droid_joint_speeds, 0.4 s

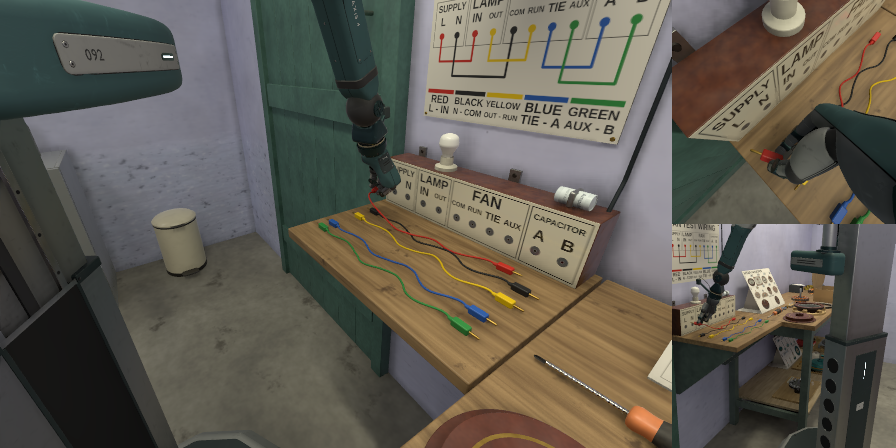R joints -46 72 84 4 99, 463 461 69, -17 67 -72, 62 -49 -61, 3, tips 15 33 124, 16 57 126, 6 45 63. Torso joints 860. Base. Camera 339 -325 368, 2 89 -45, 100 -3 -2

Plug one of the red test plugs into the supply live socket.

[-0.04, 0.07, -0.16, 0.28, 0.67, 1.00, 0.000, 0.000, 0.000, 0.000, 0.000, 0.000, 0.000, 0.000, 0.000, 0.000, 0.000, 0.000, 0.000]
